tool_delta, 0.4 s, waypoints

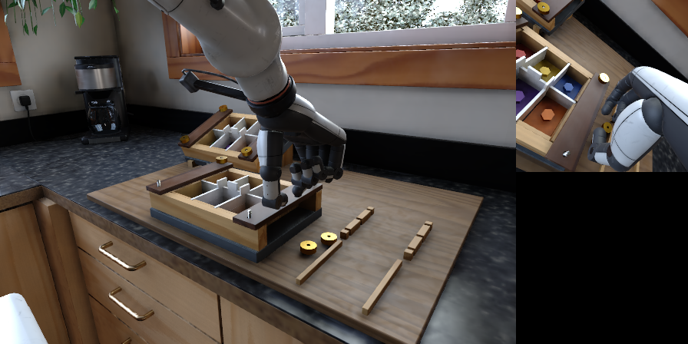R 48 239 529, -1 100 0, 62 1 78, 15, tips 24 41 155, 24 92 157, 9 62 105, -14 57 94, -30 55 85. Base. Camera 334, -1 33 94, 100 3 0

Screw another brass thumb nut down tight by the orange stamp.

R467495520500500471499t500500500i501499500m500500500r500500500l500500500 B500500500
